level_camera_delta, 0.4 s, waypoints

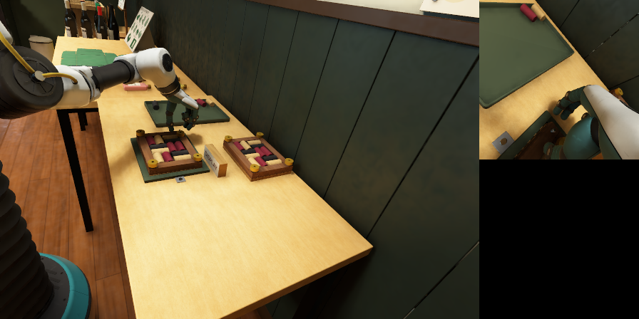R -138 381 755, -6 100 -6, 70 8 71, 44, tips 15 18 124, 24 76 125, 6 77 125, -10 40 66, -21 39 59. Base. Camera 430, 8 53 84, 99 -15 0

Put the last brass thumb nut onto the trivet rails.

R500488500501500499501t500500500i500500500m500500499r500500499l500500500 B499500500
